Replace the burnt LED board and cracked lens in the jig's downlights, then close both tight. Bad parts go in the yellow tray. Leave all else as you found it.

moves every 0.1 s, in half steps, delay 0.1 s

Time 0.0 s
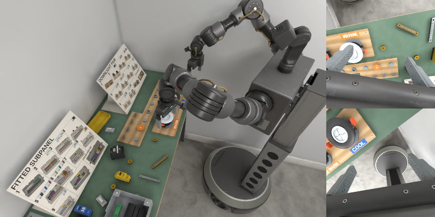C548 R544710509500600500564500577110e606613520 L501705413500600500437500423110e530616361

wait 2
Re495510517
Re494518527
Re494520527
hold
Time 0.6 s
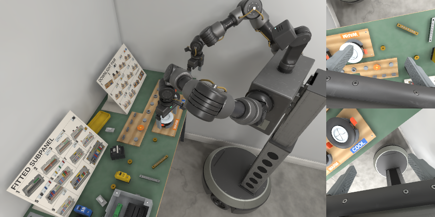C548 R544710509500600500564500577110e605616524 L501705413500600500437500423110e530616361

hold
hold
hold
B500500503
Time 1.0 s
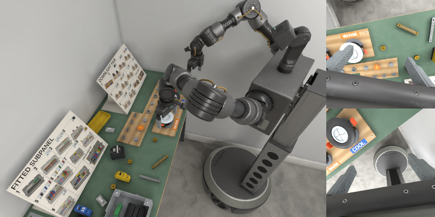C548 R544710509500600500564500577110e605617524 L501705413500600500437500423110e530616361

B500500509
B500500517
B500500525
L501500496 B500500532
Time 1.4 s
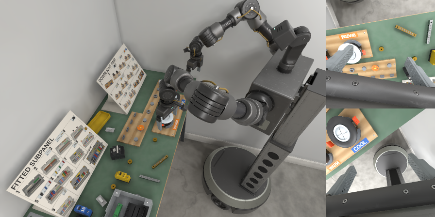C548 R542710505500600500561500579110e601617522 L502705409500600500439500421110e534616356

B500500538
R500500498 B500500545
B500500551
L502498498 B500500556
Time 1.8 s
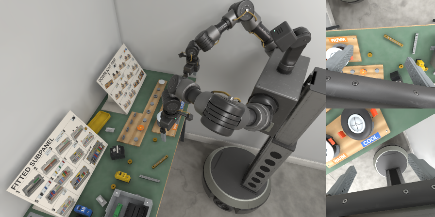C548 R534710491500600500551500586110e591617515 L506705391500600500449500414110e546616342

R500498498 B500500561
L502500498 B500500567
B500500570
B500500575
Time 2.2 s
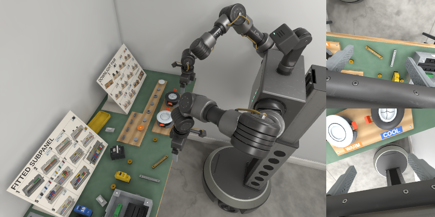C548 R527710469500600500533500594110e577617502 L518705364500600500467500406110e567616323

B500500578
B500500580
L502498500 B500500583
B500500585
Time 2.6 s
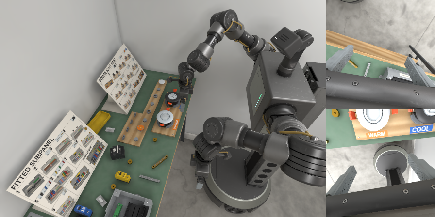C548 R523710439500600500510500599110e564617483 L540705336500600500490500401110e598616307

R502500498 B500500585
B500500585
R500500500 B500500585
B500500583
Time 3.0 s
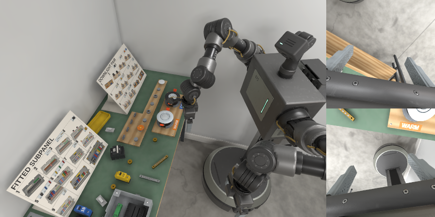C548 R527710407500600500485500599110e556617460 L570705312500600500515500401110e633616299

B500500580
B500500579
B500500575
B500500572
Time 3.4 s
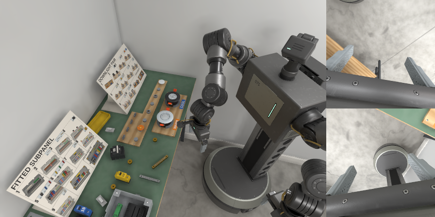C548 R538710379500600500462500592110e554617438 L603705297500600500538500408110e667616299

B500500567
B500500562
R497500504 B500500557
L498500502 B500500551
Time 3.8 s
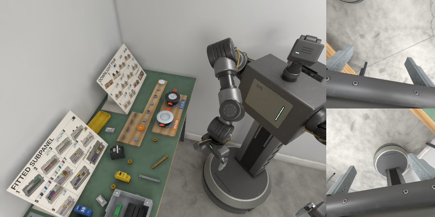C548 R553710359500600500444500583110e556617420 L632705291500600500556500417110e693616305

B500500545
B500500540
B500500532
L498498500 B500500525
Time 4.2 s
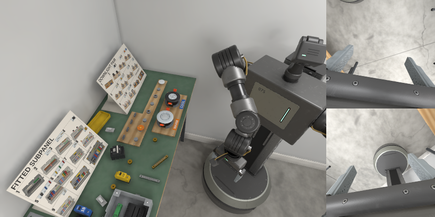C548 R564710347500600500434500575110e558617409 L651705290500600500566500425110e709616311

B500500518
R497500504 L496498501 B500500510
B501500503
L498500502 B506500500
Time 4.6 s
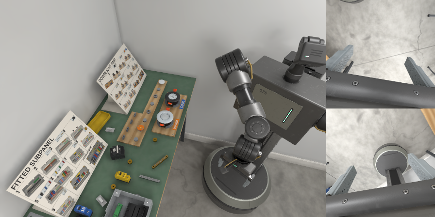C548 R568710344500600500430500572110e559617406 L658705290500600500570500428110e713616314

B516500500
B526500500
B535500500
B544500500
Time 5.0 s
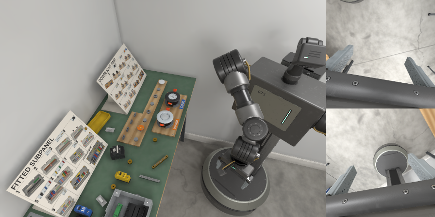C548 R563710338500600500430500572110e552616399 L652705285500600500570500428110e705616306

B551500500
B558500500
B562500500
B565500500
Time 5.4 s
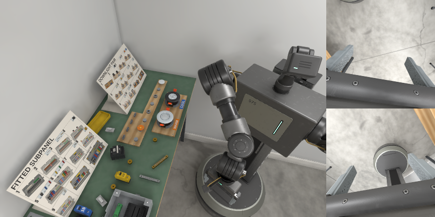C548 R546710322500600500430500572110e535616382 L636705269500600500570500428110e688616290

B568500500
B569500500
B567500500
B566500500
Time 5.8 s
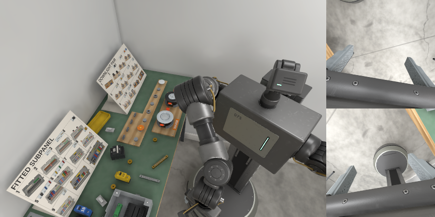C548 R525710301500600500430500572110e514617361 L614705248500600500570500428110e667616269

B562500500
B556500500
B549500500
R503496505 B543500500
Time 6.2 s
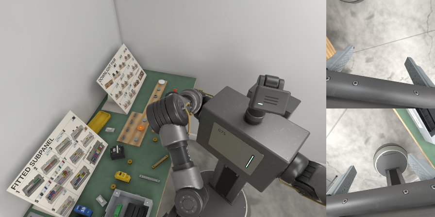C548 R506710283500600500430500572110e496617344 L595705229500600500570500428110e649616252

B534500500
B524500500
B514500500
hold
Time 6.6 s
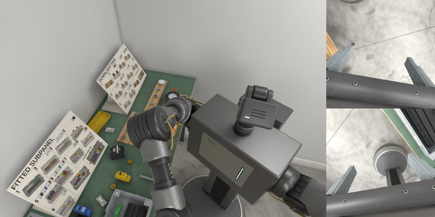C548 R496710274500600500430500572110e488617336 L586705220500600500570500428110e641616244

B500500495
B499500488
B500500479
L494500499 B500500471
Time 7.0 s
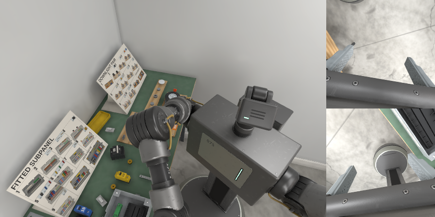C548 R495710276500600500432500573110e487616339 L583705220500600500568500427110e637616242

B500500464
R498500502 L496500501 B500500457
R499498504 B500500450
B500500444
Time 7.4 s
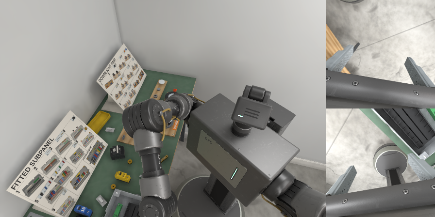C548 R484710286500600500441500581110e483616351 L565705220500600500559500419110e620616235

B500500439
B500500434
R500500502 L498498502 B500500430
L500498502 B500500424
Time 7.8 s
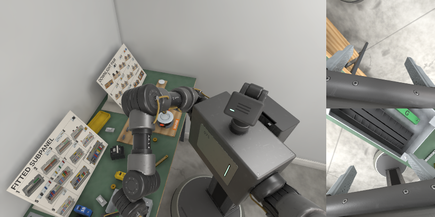C548 R469710305500600500457500590110e481616369 L537705225500600500543500410110e593616229

B500500421
B500500420
R500500502 B500500418
B500500416
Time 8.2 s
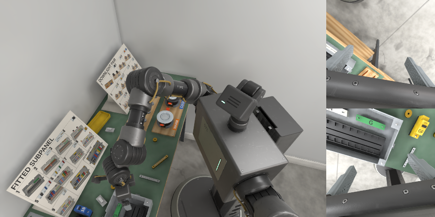C548 R457710332500600500480500598110e484616392 L504705239500600500520500402110e558616230

B500500415
B500500416
B500500418
B500500419
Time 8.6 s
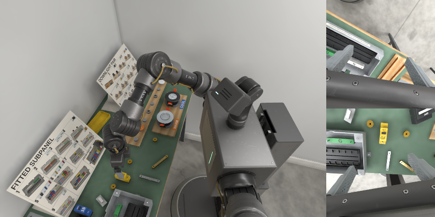C548 R451710364500600500505500600110e493616415 L473705261500600500495500400110e524616239

B500500423
B500500427
B500500429
B500500434
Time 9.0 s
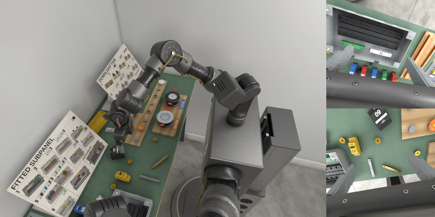C548 R453710392500600500528500596110e505616433 L451705288500600500472500404110e496616254

B500500440
B500500446
B500500452
R500498498 B500500458
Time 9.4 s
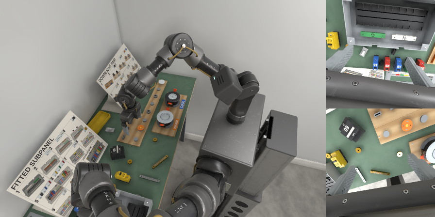C548 R459710414500600500544500590110e516616444 L438705311500600500456500410110e477616269

L500500498 B500500466
R500500498 B500500473
B500500481
L503500496 B500500489
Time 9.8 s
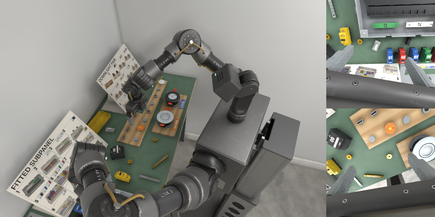C548 R464710425500600500553500585110e523616448 L433705325500600500447500415110e469616278

R499500496
hold
R500498498
hold
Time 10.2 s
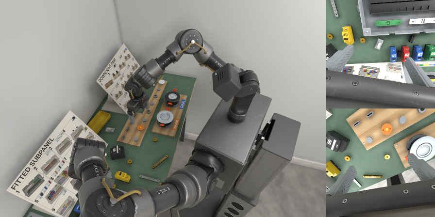C548 R465710426500600500554500584110e523617448 L433705326500600500446500416110e469616278

hold
hold
hold
hold
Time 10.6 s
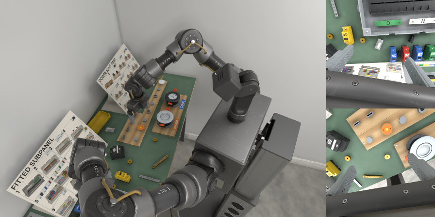C548 R465710426500600500554500584110e523616448 L433705326500600500446500416110e469616278

hold
L500498498502502500500
L501498494504504501500
L500498488506506503500
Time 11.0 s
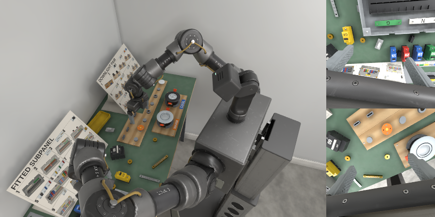C548 R465710426500600500554500584110e523616448 L433705326500600501445501416110e469617276

L500498484508508503500e516508472
L501498482510510504500e519510467
L501500480512512504500e522518461
L501502480514516504500e523526453
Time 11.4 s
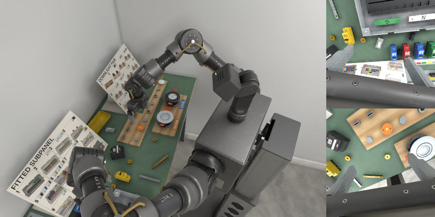C548 R465710426500600500554500584110e523616448 L433705322498600508440505421110e473619269

L501504480515520506500e526532447
L503506482517522507500e525538445
L506510487519526509500e525548443
L507514495521530509500e523556443
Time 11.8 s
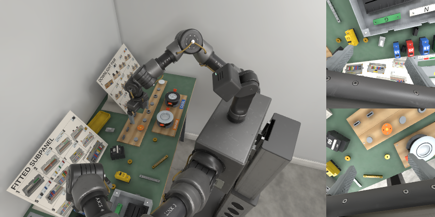C548 R465710426500600500554500584110e523616448 L434706318495598520428511432110e478627258

L508516503522534512500e520564447
L506518511524536514500
L507520523526540516500
L507520533526544518500e502580464
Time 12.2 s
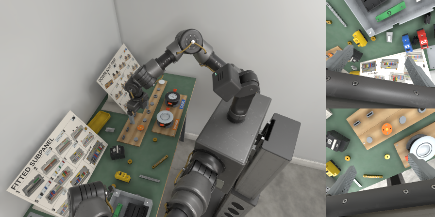C548 R465710426500600500554500584110e523616448 L435710321494592538412513455110e482641248

L509518546525548522500e492586474
L509516560527550524500e485588481
L509512570526552528500e477586492
L512506579526556530500e467584503
